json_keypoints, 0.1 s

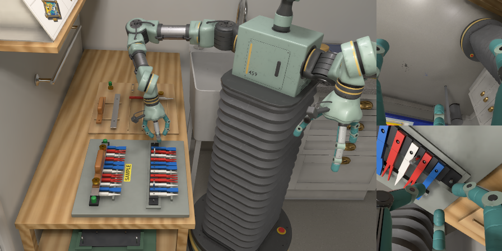R 362 -295 882, -5 21 -98, -71 -70 -11, 44, tips 0 -31 147, 25 15 147, -26 15 146. L 512 367 1259, 0 0 -100, 0 -100 0, 142, tips 0 82 147, 71 -41 147, -71 -41 147. Base. Camera 1352 494 1818, -69 -45 -57, -59 81 7
{"right": {"points": [367.3, -320.0, 998.8, 384.4, -272.8, 885.2, 339.1, -317.4, 877.9], "thumb": [0.0, -30.6, 146.7], "index": [25.5, 14.7, 146.7], "middle": [-26.0, 14.8, 146.4]}, "left": {"points": [511.9, 367.2, 1379.4, 511.6, 286.0, 1259.5, 511.6, 448.1, 1259.3], "thumb": [0.0, 82.0, 146.6], "index": [71.1, -41.1, 146.5], "middle": [-71.1, -41.1, 146.5]}, "base": [0.0, 0.0, 0.000]}

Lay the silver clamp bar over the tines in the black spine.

{"right": {"points": [353.2, -380.5, 995.8, 361.5, -331.4, 881.7, 329.4, -389.6, 873.9], "thumb": [0.0, -31.7, 146.6], "index": [27.0, 15.4, 146.7], "middle": [-27.6, 15.7, 146.4]}, "left": {"points": [511.5, 366.6, 1379.8, 511.3, 285.4, 1259.9, 511.3, 447.5, 1259.7]}}
